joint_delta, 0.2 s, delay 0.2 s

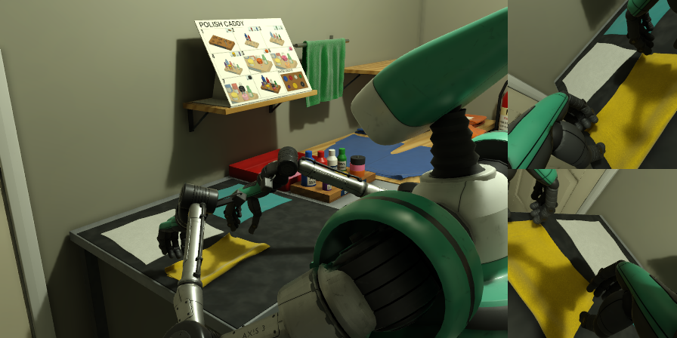R joints 66 30 -44 95 41 -75 19, 641 -94 856, 9 0 -100, 91 40 9, 32, tips 15 23 124, 21 70 125, 4 70 125, -13 71 122, -27 73 110. L joints 62 29 -41 100 34 -80 26, 628 101 855, 10 0 -100, -96 28 -9, 32, tips 15 -23 124, 21 -71 125, 4 -70 125, -13 -71 121, -28 -73 109. Torso joints 161. Base. Camera -153 670 1365, 67 -68 -30, -72 -69 -3

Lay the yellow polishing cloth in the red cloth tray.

R419572514641474528532501t500500500i500500500m500500500r500500500l500500500 L425549497635454513541499t500500500i500500500m500500500r500500500l500500500 B500500500
